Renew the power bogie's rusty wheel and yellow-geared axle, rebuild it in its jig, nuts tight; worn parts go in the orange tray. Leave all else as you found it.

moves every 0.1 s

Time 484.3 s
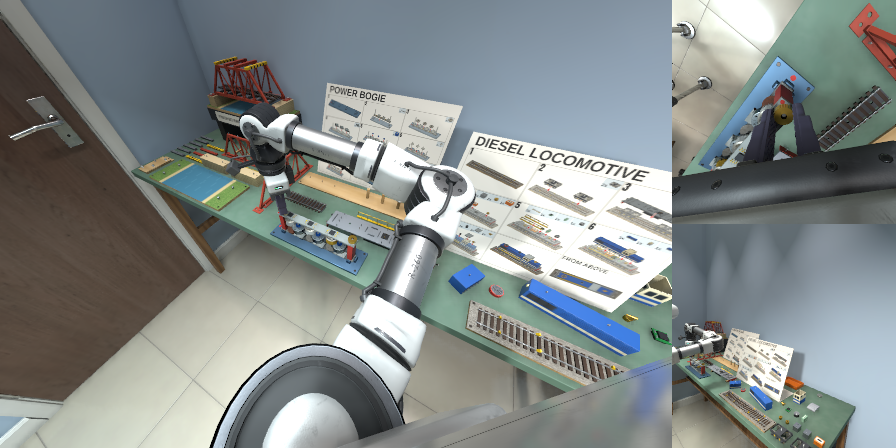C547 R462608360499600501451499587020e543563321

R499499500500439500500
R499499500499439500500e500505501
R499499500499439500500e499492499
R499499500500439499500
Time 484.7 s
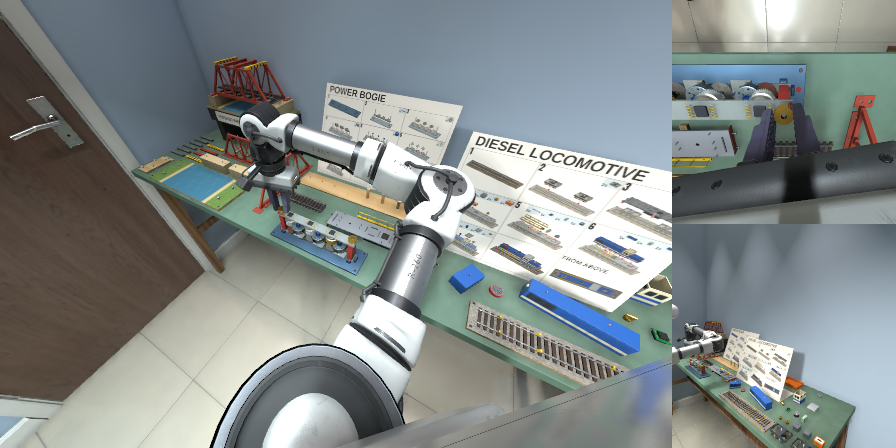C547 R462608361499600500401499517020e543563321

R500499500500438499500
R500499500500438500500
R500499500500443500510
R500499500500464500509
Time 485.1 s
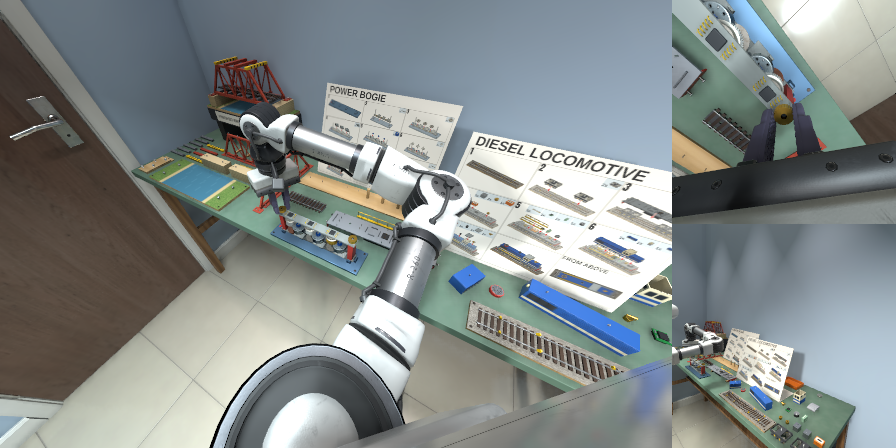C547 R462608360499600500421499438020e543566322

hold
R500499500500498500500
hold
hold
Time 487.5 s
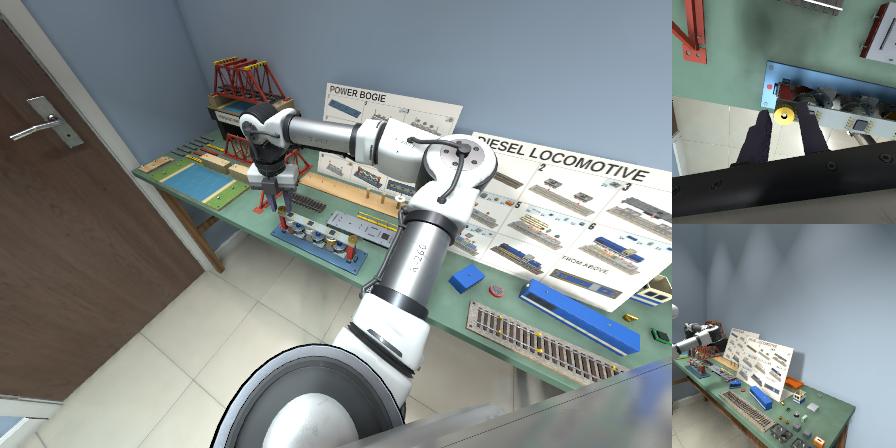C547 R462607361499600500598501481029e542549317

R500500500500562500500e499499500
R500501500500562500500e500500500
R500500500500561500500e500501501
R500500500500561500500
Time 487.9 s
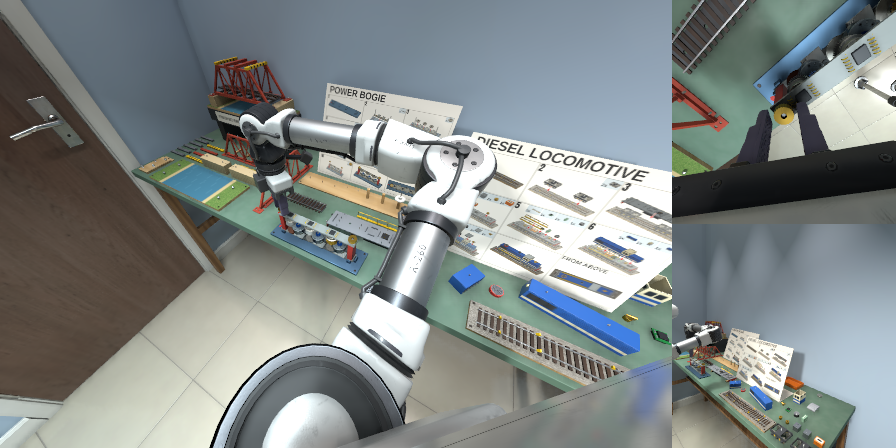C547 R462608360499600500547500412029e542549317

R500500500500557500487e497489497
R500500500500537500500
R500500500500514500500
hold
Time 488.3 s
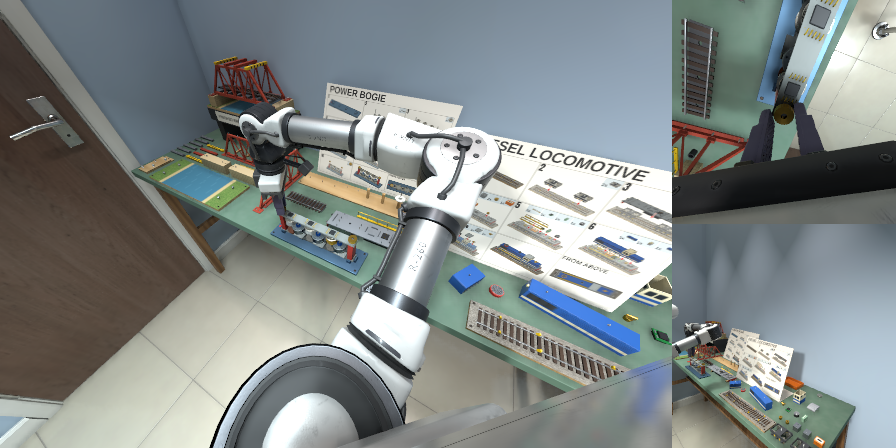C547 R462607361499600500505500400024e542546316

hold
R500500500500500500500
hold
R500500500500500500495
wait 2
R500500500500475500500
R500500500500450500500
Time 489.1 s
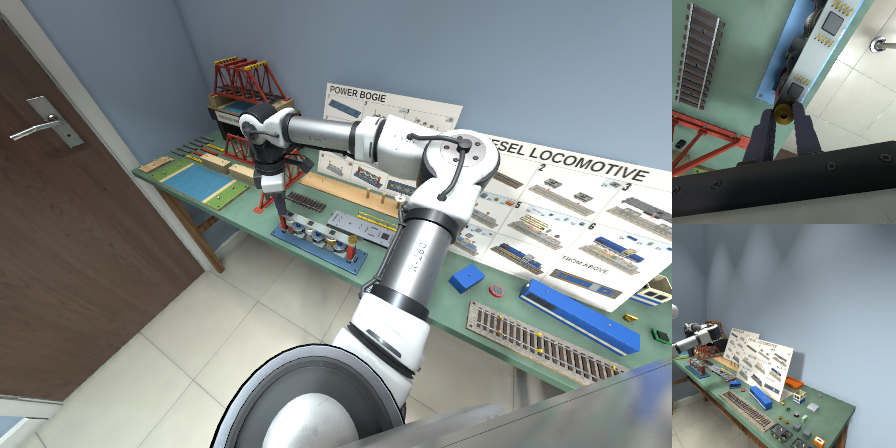C547 R462607361499600500528501404021e542547316

R500500500500439500500
R500500500500439500500
R500499500500439500500
R500499500500439500500e501517505
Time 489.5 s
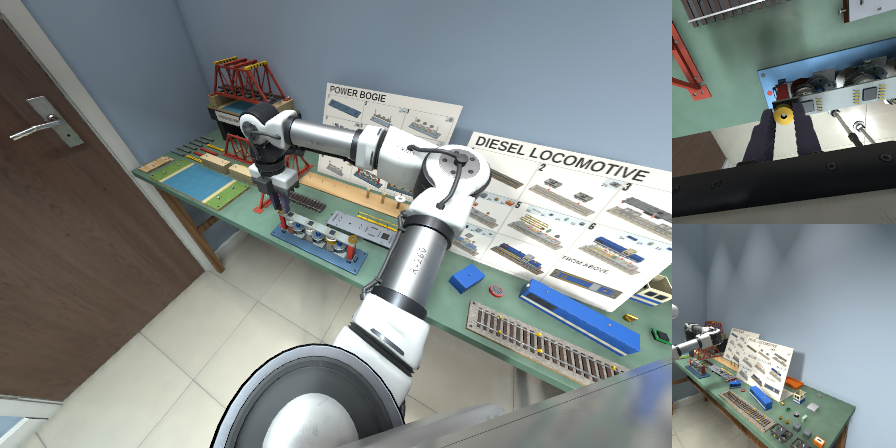C547 R462607360499600500592501462021e543553318

R500499500500438500500
R500499500500438500500
R500499501500439500500
R499499500500439500500
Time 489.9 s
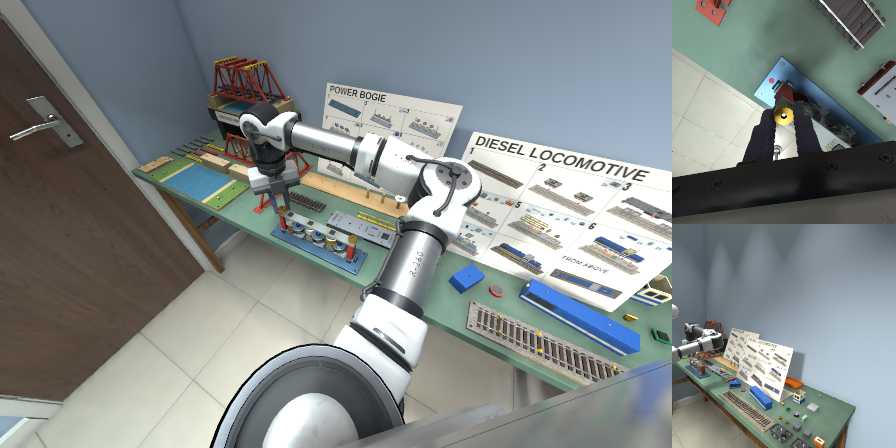C547 R462607360500600500588500548021e543559320

R499499500500438500500
R499499500500438500500
R499499500500438500500e500505501
R499499500500439500500e499497500
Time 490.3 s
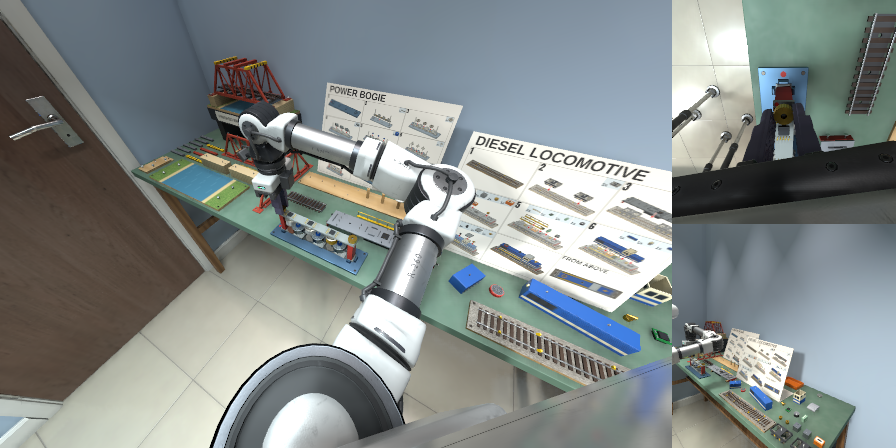C547 R462607360500600500517500599021e543563321

R499499500500439500500
R499499500499438500500
R499499500499438500500e501498499
R499499500499438500500e501493498
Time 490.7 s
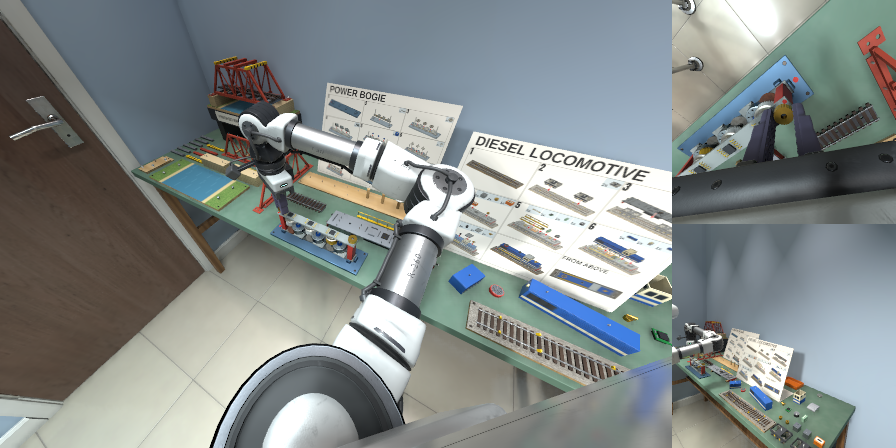C547 R462607360500600500434500575021e543563321

R499499500500439500500
R499499500500439500500
R499499500499438500500e501498499
R499499500499438500500e501493498
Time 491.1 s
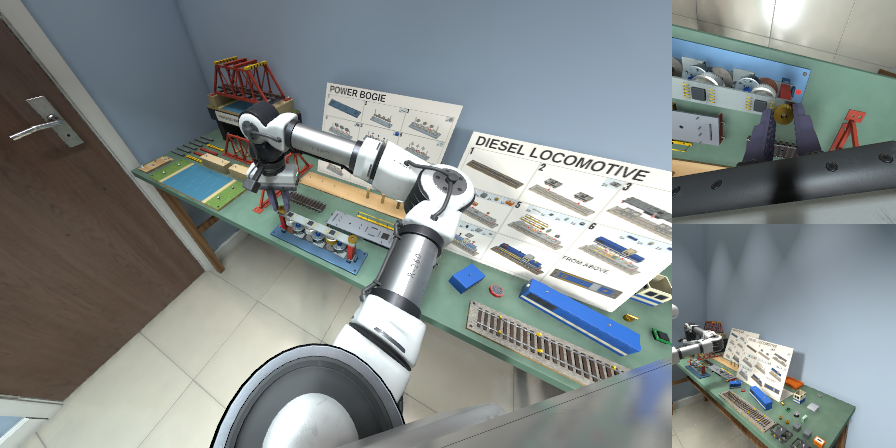C547 R462607361500600500400500495021e543563321

R500499500500439500500
R500499500500443500510
R500499500500463500508
hold
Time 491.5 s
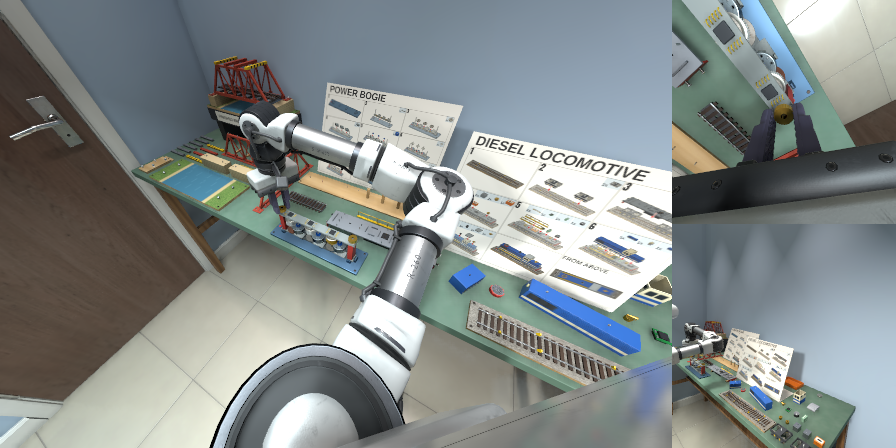C547 R462607361499600500424500435022e543564321

R500499500500498500500
hold
hold
R500501500500504500500
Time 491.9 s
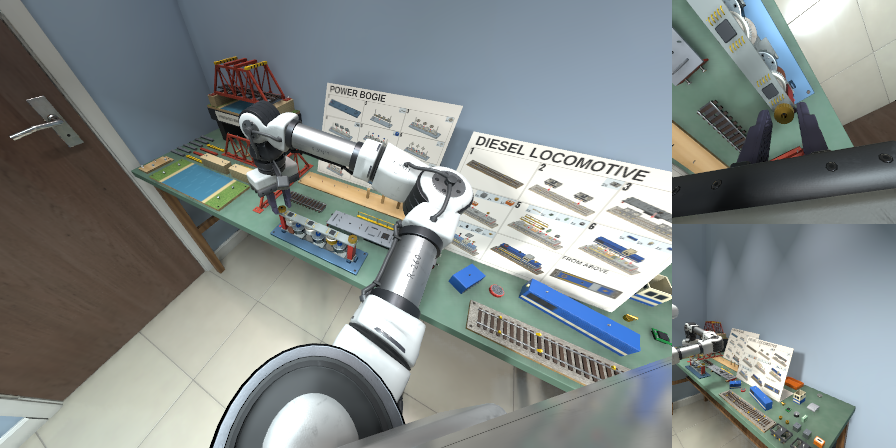C547 R462607361499600500424500435029e543564321

R500500500500525500500
R500500499500547500500
R500500499500559500500
R500500500500561500500
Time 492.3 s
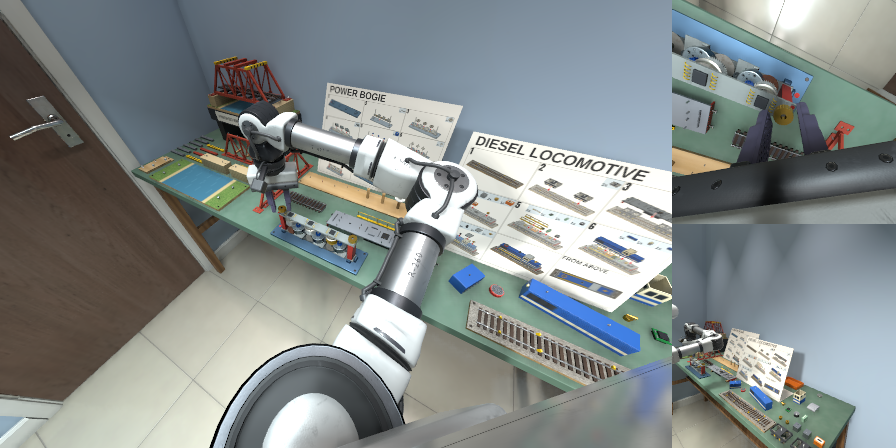C547 R462607360500600500400500497029e543561321

R500500501500562500500
R500500500500562500500
R500500500500561500500
R500500500500561500500
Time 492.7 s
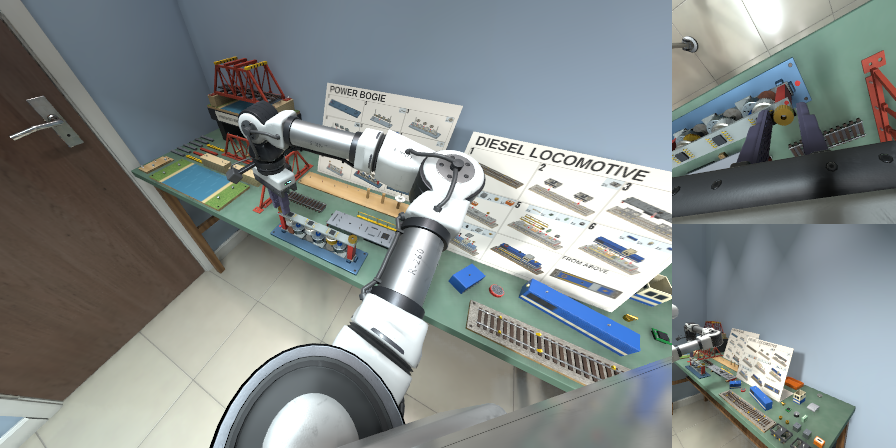C547 R462607361500600500435500576029e543556319

R500500500501562500500
R501500500501562500500
R500500500500561501500
R500500500500561501500e500493497
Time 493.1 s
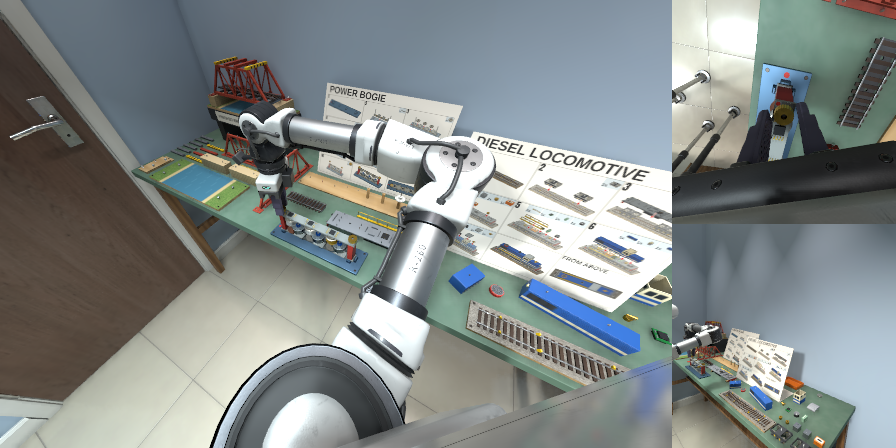C547 R462607361499600500519500598029e542549317

R500500500500561500500e500498499
R500500500500561500500
R500499500500562500500e500501501
R500499499500562500500
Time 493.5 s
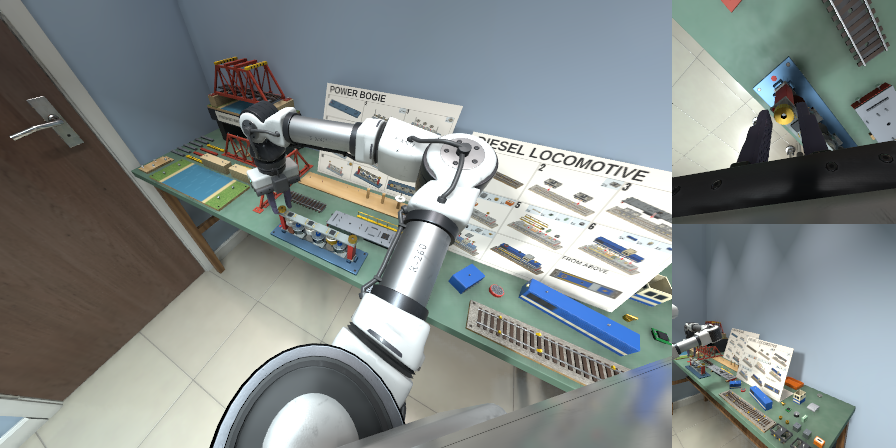C547 R462607361499600500589501546029e542548317

R499501500500561500500e500505502
R500500500500561499500e500503501
R500500500500561500500e499499500
R500500500501562500500e500500500
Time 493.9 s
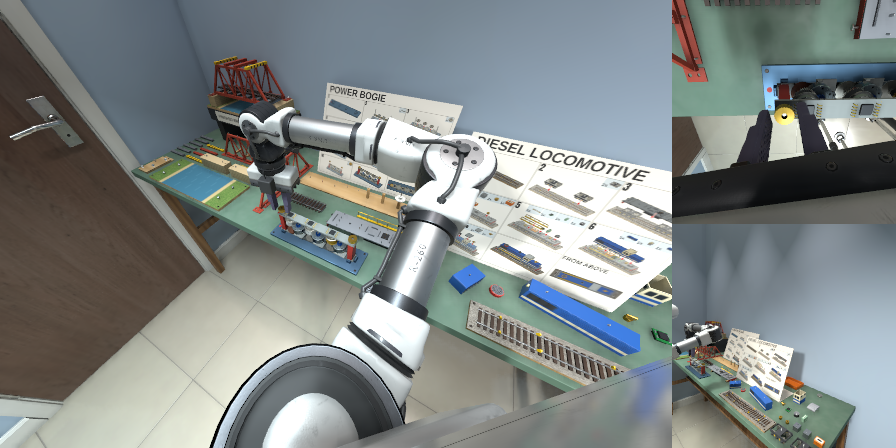C547 R462607361499600500592501460029e542548317

R500500500500562500500
R500500500500561500500e499501501
R500499500500561500500e500503501
R500501500500557500487
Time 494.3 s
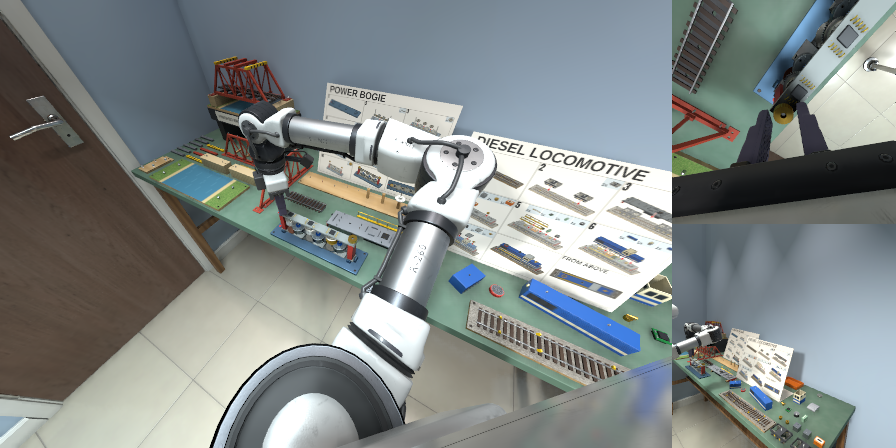C547 R462607360499600500527500404029e542549317

R500500501500537500500
R500500500500514500500
hold
R500500500500500500500
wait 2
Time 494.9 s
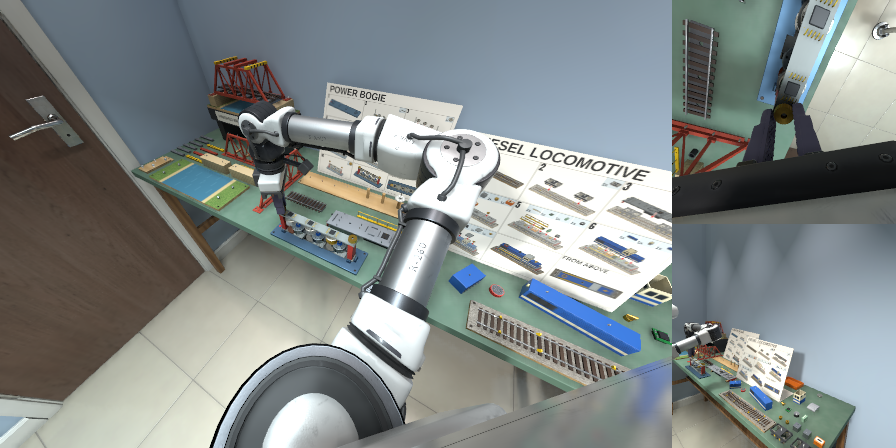C547 R462607361500600501505501400021e542547316

R500500500500475500500
R500500500500450500500
R500500500499439500500
R500500500500439500500e502519506
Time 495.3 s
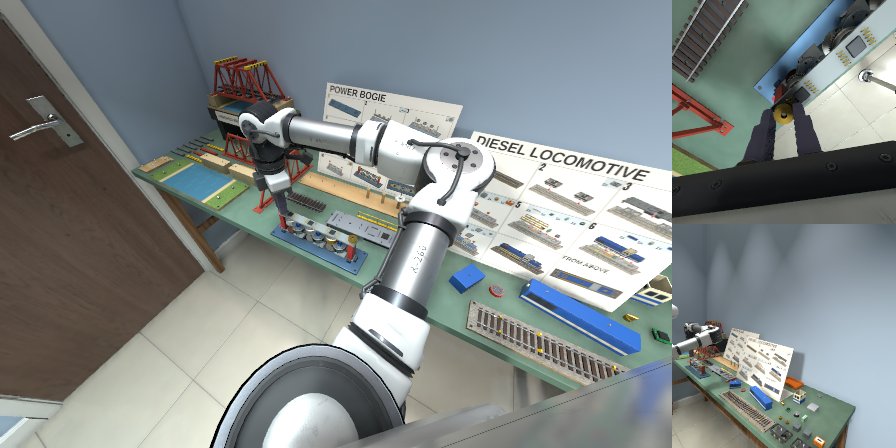C547 R462607361499600500558500419021e542551318

R500500500500439500500
R500500500500438500500
R500500500500438500500
R500500501500439500500
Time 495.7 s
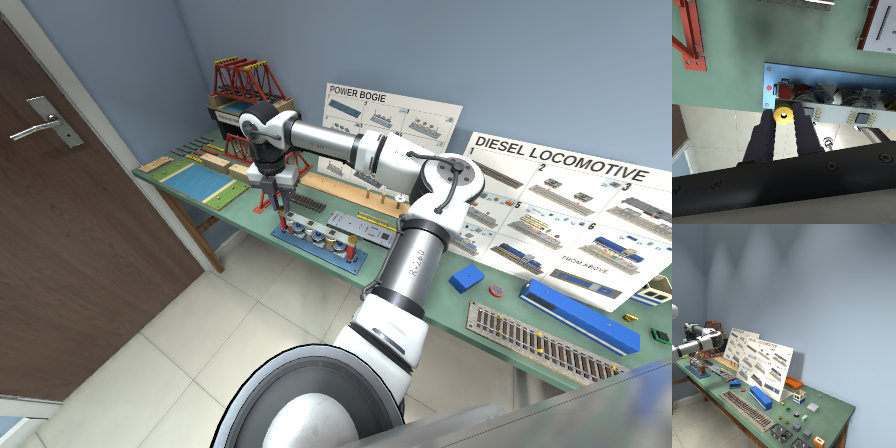C547 R462607360499600500600501495021e543558320

R500500501500439500500
R499500501500438500500
R499500500500438500500
R499500500500439500500e499502501
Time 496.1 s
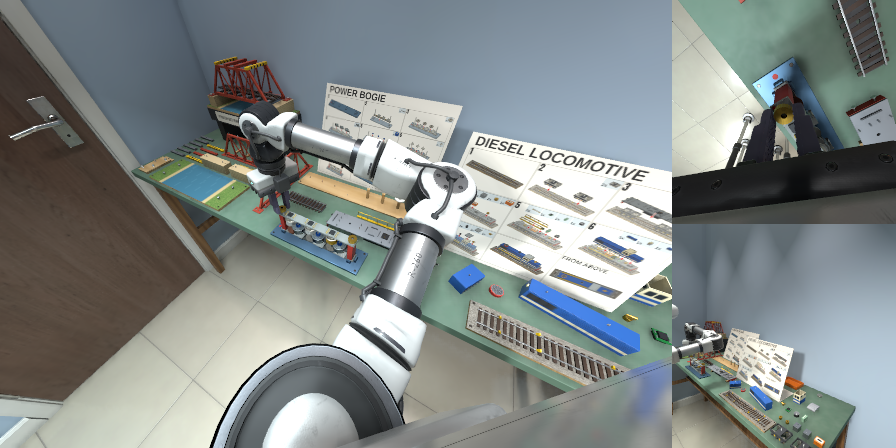C547 R462607360500600500567500575021e543562321

R499500500500439500500e501498499
R499500500500438500500
R499500500500438500500
R499500500499438500500e500500500
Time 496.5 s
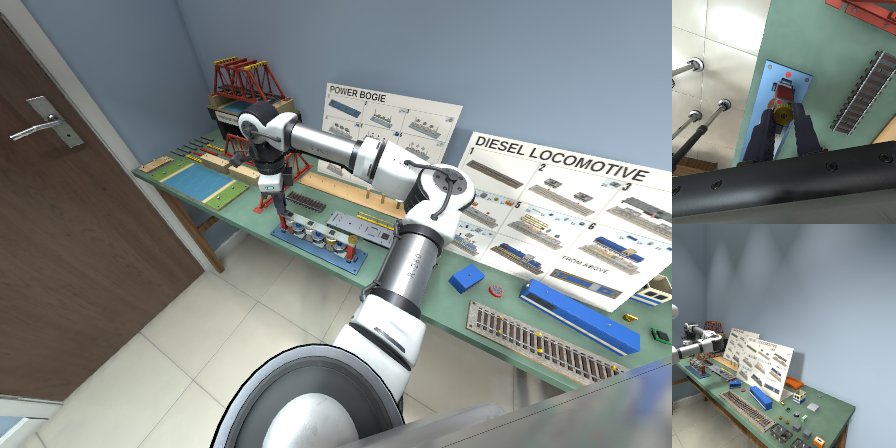C547 R462607360500600501483499599021e543563321

R499500500499439500500e501493498
R499499500499439500500
R499499500499438500500
R499499500499438500500e501498499
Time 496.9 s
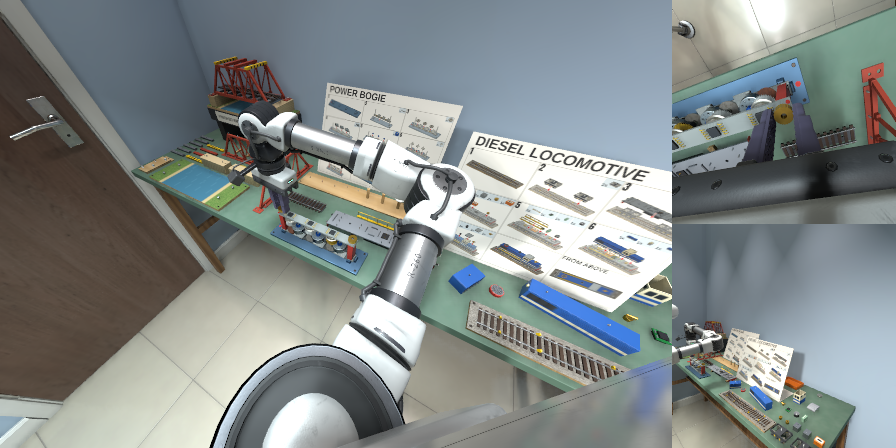C547 R462607361500600500413500549021e543563321

R499499500500439500500e501494498
R500499500500439500500
R500499500500438500500
R500499500499442500510
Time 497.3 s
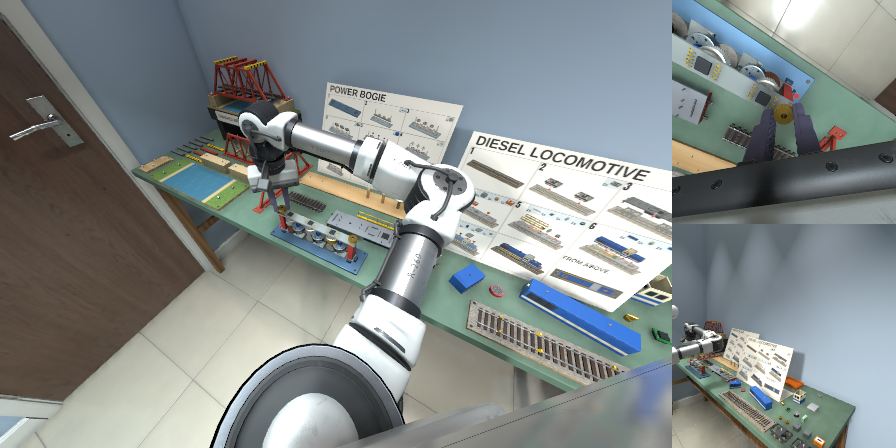C547 R462607360500600500407500462021e543563321

R500499500500463500508
R500499500500486500500
hold
hold
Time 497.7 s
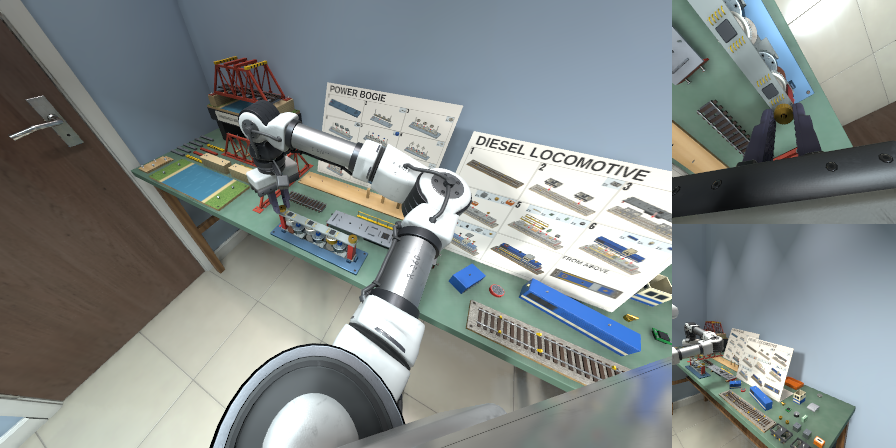C547 R462607361500600500425500434021e543565322

hold
hold
hold
R500501500500504500500
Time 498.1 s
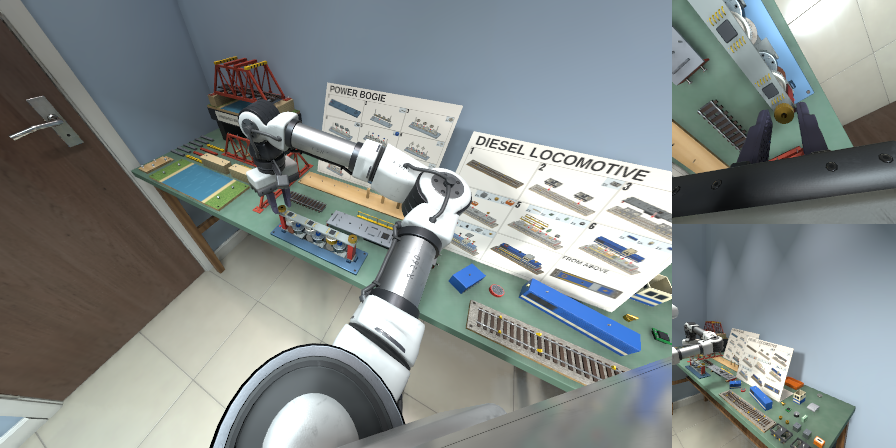C547 R462606361500600500425500434029e542565322

R500501500500525500500
R500500500500548500500
R500500500500559500500
R500500500500561500500
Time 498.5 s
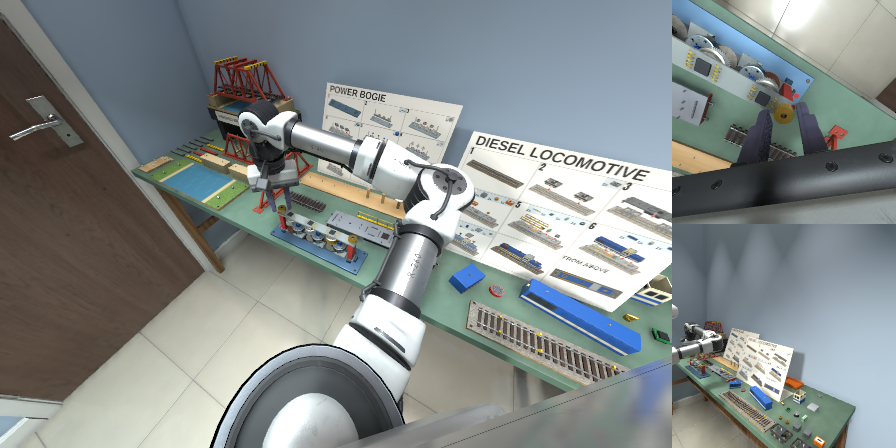C547 R462607361500600500401500485029e543562321

R500500500500561500500
R500500500500561500500
R500500500501562500500
R500500500501562500500
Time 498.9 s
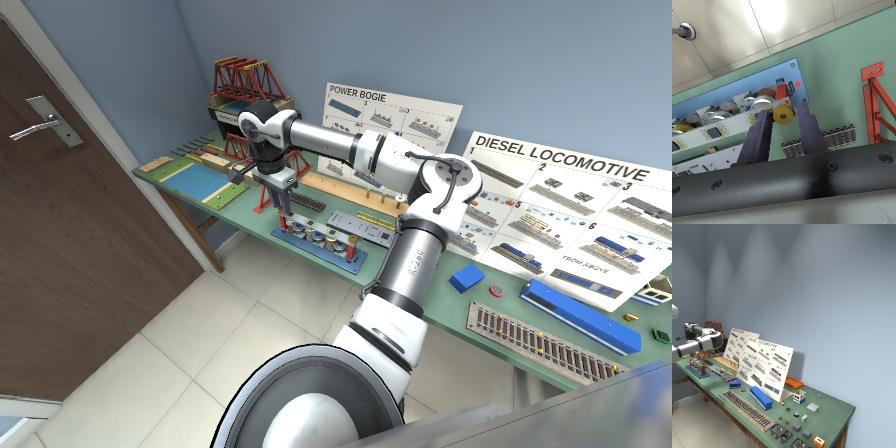C547 R462607361500600500427500568029e543557320

R500500499500561501500
R500500500500561501500
R500500500500562500500
R500499500500562500500
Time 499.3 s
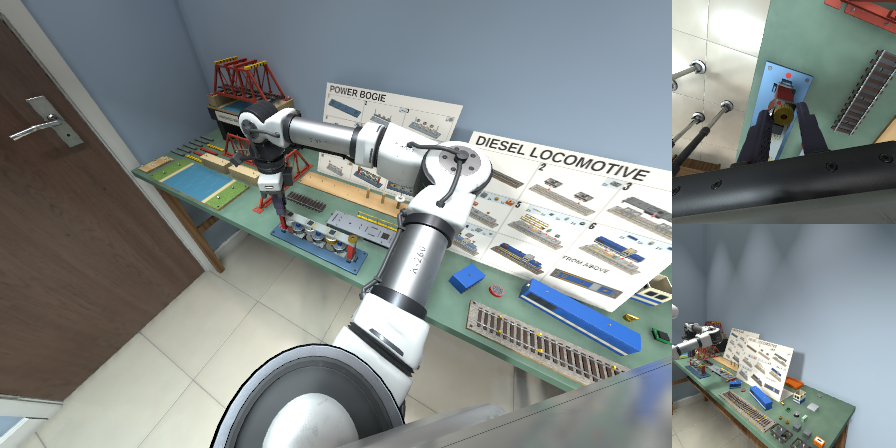C547 R462607361500600500508500600029e542551318

R500500500500561500500e500494498
R500500500500561500500e500500500
R500500500500561500500e500497499
R500500500501562500500e501501500
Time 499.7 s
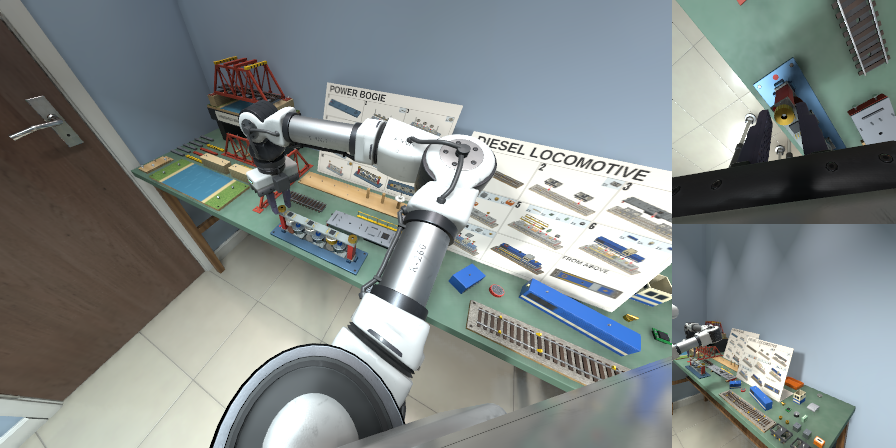C547 R462607360499600500583501556029e542548317

R500500500501562500500
R500500500500561500500e500501500
R500499500500561500500e500502501
R500500500500561500500e500502501
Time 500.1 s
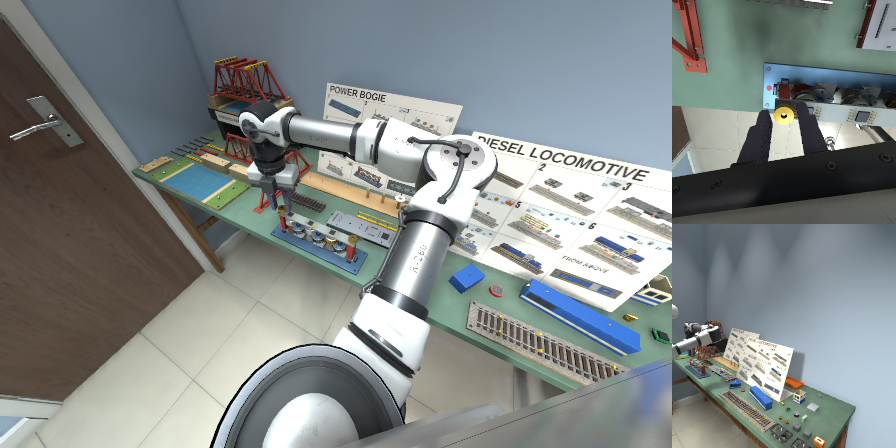C547 R462607360499600500596501471029e542549317

R500500500500562500500e500502501
R500500500500562500500
R500500500500561500500
R500500500500557500487e497486496
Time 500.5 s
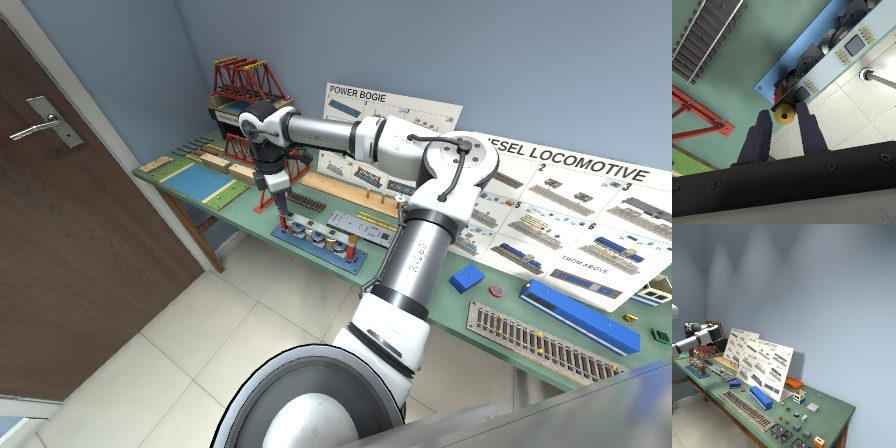C547 R462607361500600500547501412029e542546316

R500500500500537500500
hold
R500500500500502500500
hold
hold
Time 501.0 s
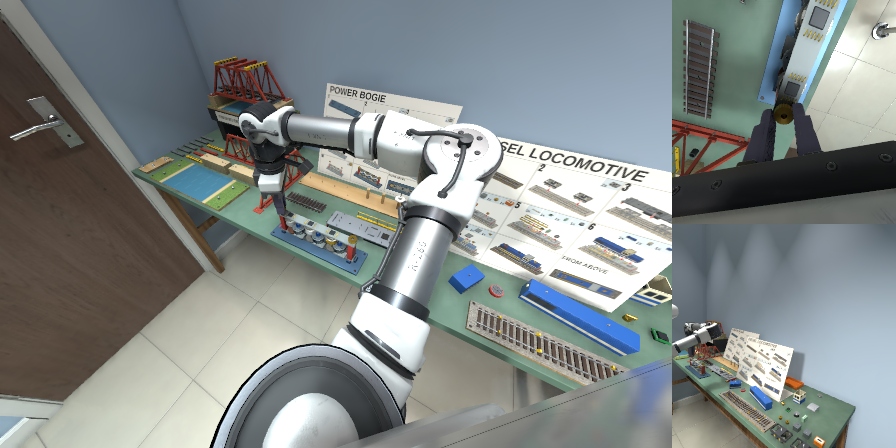C547 R462607361500600500505500400021e541544316

hold
hold
R500500500500475500500
R500500500500450500500
R500500500500439500500
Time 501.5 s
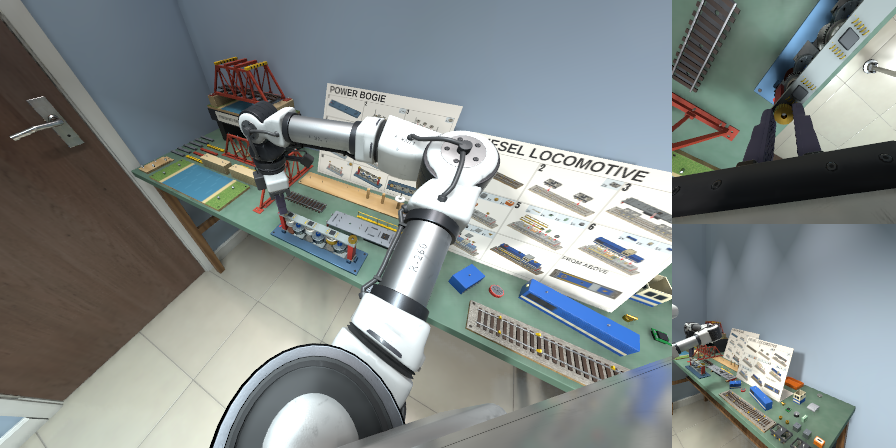C547 R462607360500600501549501413021e542547316

R500500500499439500500
R500500500500439500500
R500500500500439500500
R500500500500438500500e500517505
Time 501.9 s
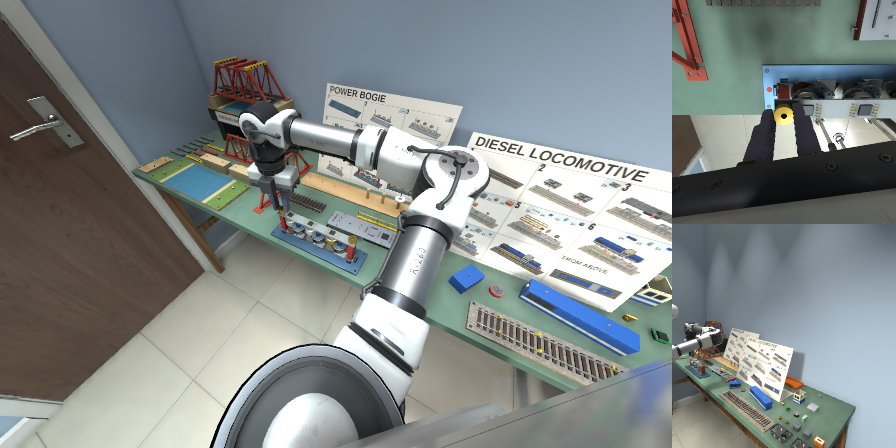C547 R462607360499600500596501472021e543554318

R500500500500438500500
R500500500500439500500
R500500500500439500500
R500500500500438500500
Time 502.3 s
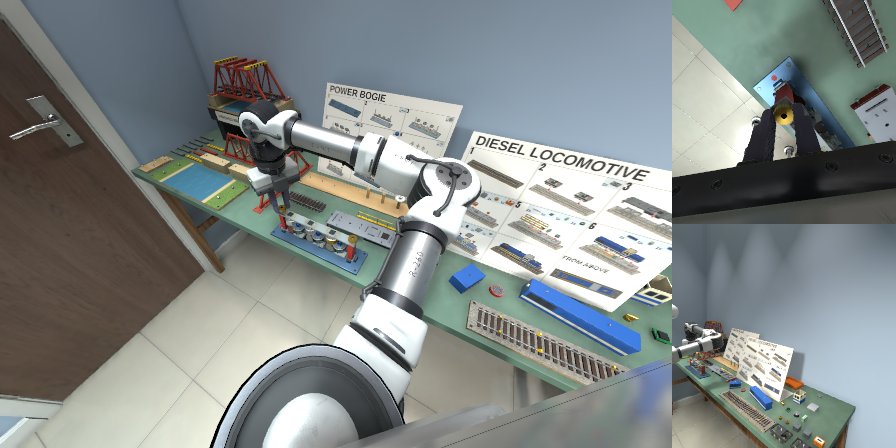C547 R462606360499600500582500558021e543559320

R500500500500438500500
R500500500500439500500
R499500500500439500500e499497500
R499500500500438500500
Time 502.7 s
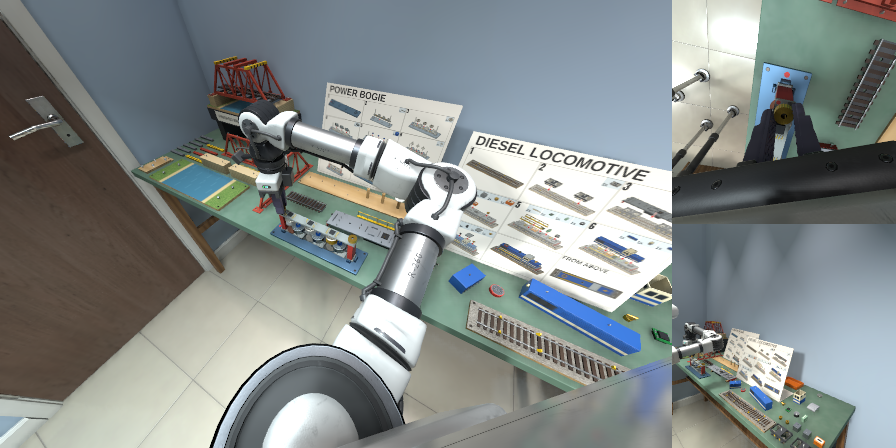C547 R462606360500600500495500600021e543562321

R500500500500438500500
R500500500500438500500e499502501
R500500500500439500500e501493498
R500500500500439500500
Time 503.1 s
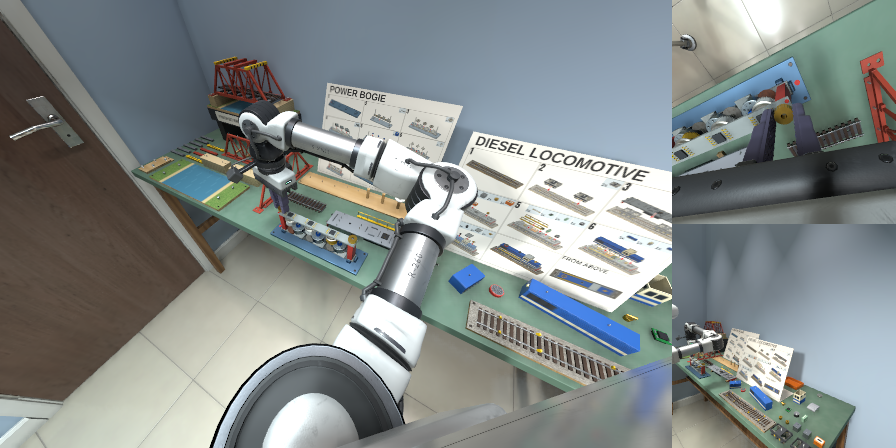C547 R462607361499600500419499558021e543562321

R500500500500438500500
R500500500500438500500e499498500
R500500500500439500500e499493499
R500500500500439500500
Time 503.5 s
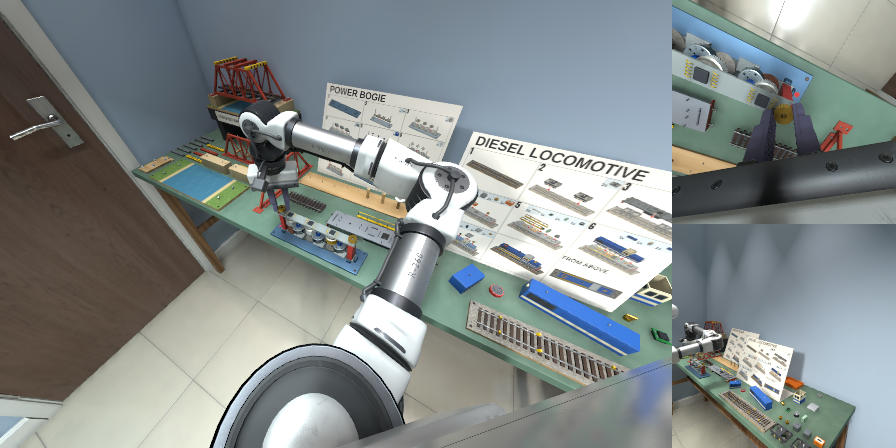C547 R462607361499600500404499473021e543561321

R500500500500442499510
R500500500500463499508
R500500500500486500500
hold
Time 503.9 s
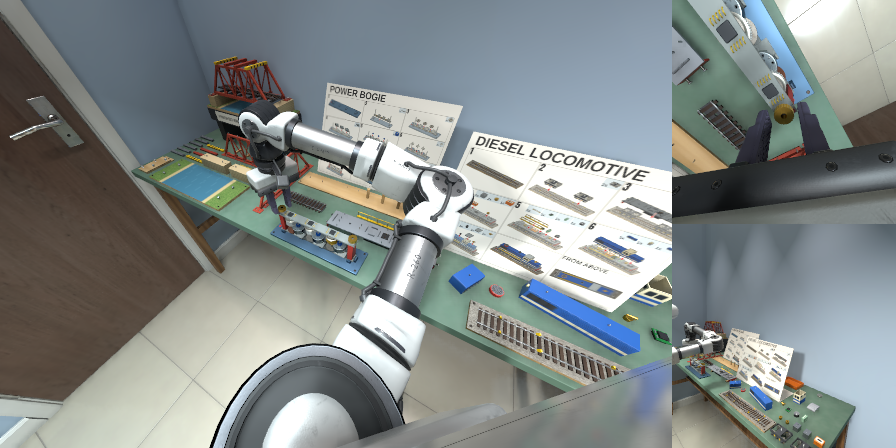C547 R462606361499600500425500434029e543564321

R500500500500504500500
R500500500500525500500
R500500500500547500500
R500500500500558500500
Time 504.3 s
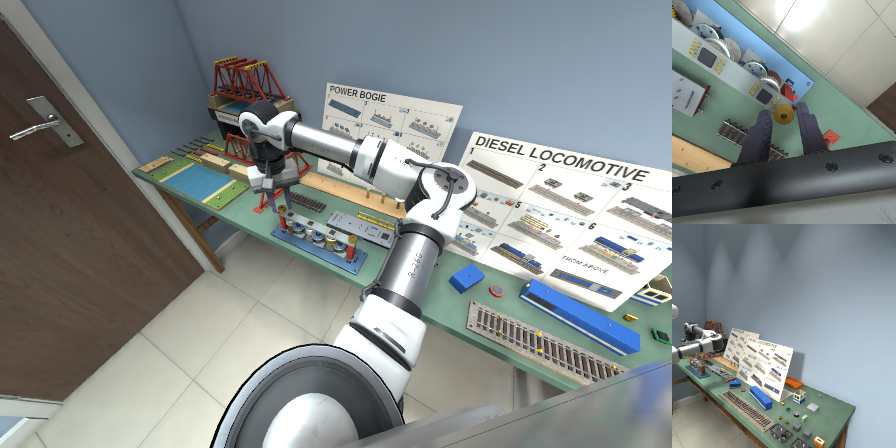C547 R462607360500600500404500474029e543562321

R500500500500560500500
R500500500500561500500
R500500500500561500500
R500499500500560500500
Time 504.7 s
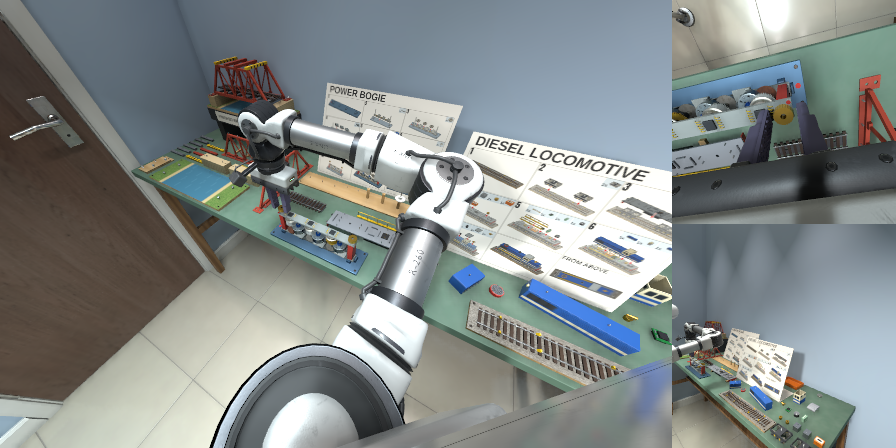C547 R462607360500600500418500558029e543557320

R500500500500560500500
R500500500501561500500
R500500500501561500500
R500499500500560500500
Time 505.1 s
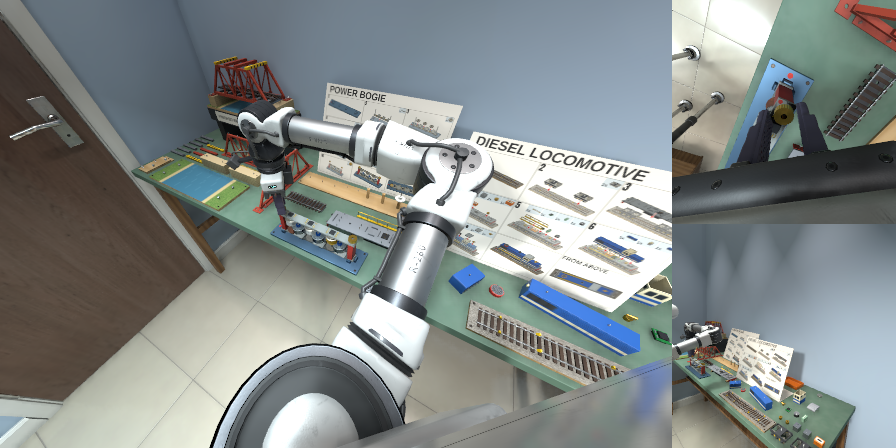C547 R462606361500600500493500600029e542550318

R500500500500560501500e500495498
R500500500500561500500e501499499
R500500500500561500500e501499499
R500500500501560500500e500502501
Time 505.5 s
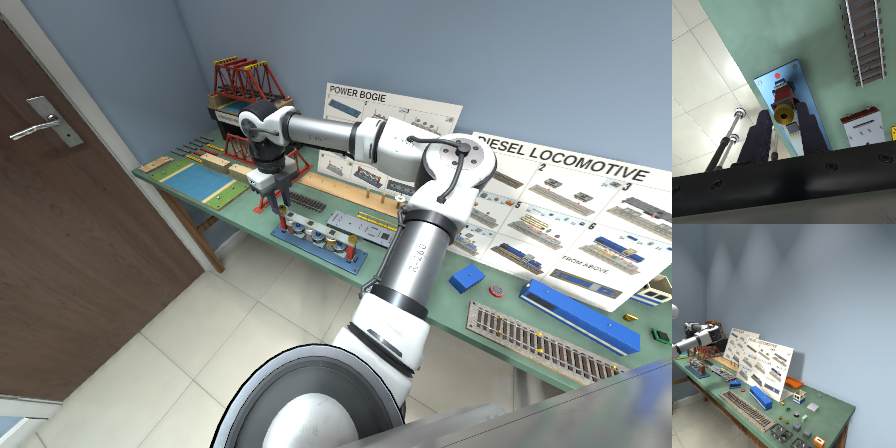C547 R462606361500600500573500569029e542548317

R500500500501560500500
R500500500500560500500e500501500
R500500500500561500500e500502501
R500501500500561500500
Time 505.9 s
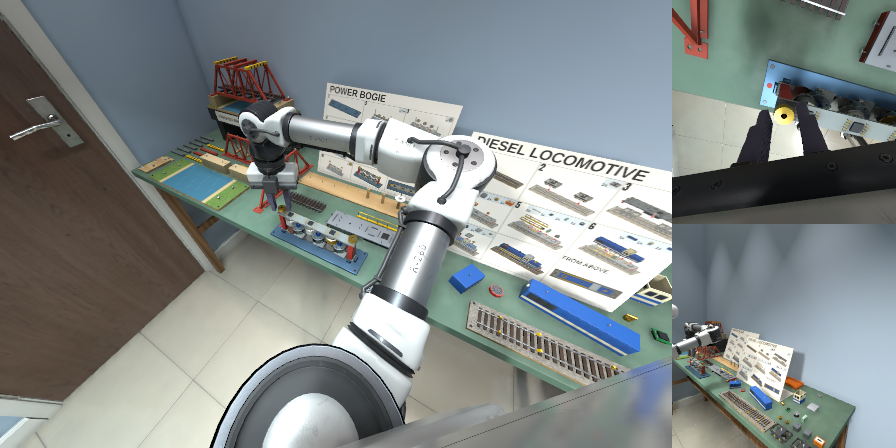C547 R462607360500600500599500487029e542549317

R500500500500560500500e500500500
R500499499500560500500e500501500
R500500500500556500487e501507502
R500499500500536500500e501508503
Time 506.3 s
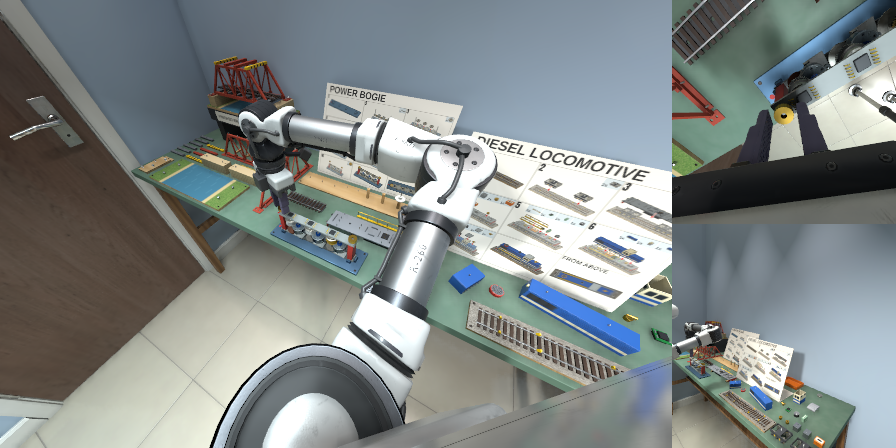C547 R462606360500600500564500423029e542549317

R499501500500514500500
hold
R500500500
hold
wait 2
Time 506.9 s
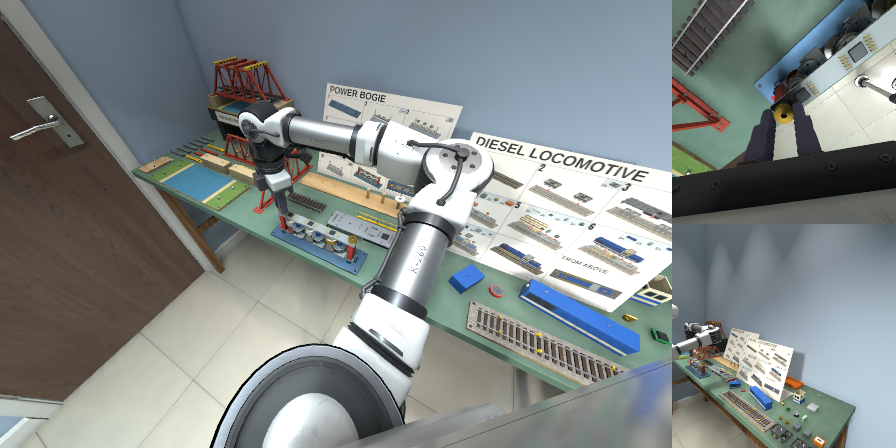C547 R462607360500600500554500416021e542550318

R500500500500475500500
R500500500500451500500
R500500500500441500500
R500500500500440500500
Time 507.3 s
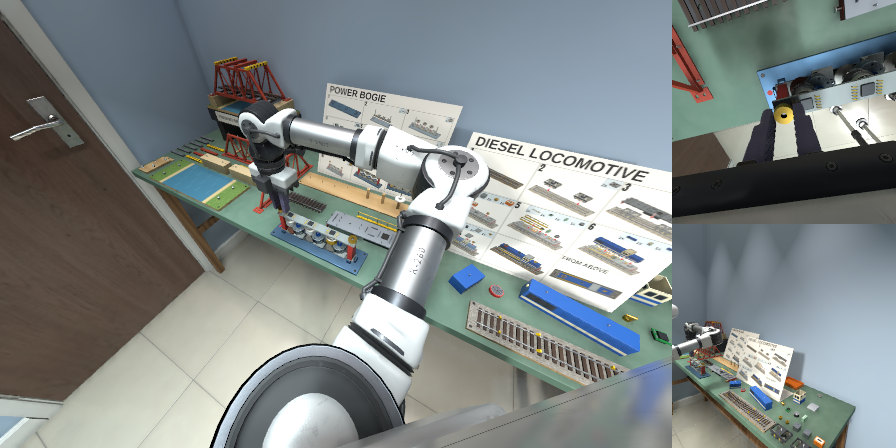C547 R462607360500600500591500458021e543554319

R500500500500439500500
R500500500500439500500
R500500500500440500500e500516504
R500500500500440500500
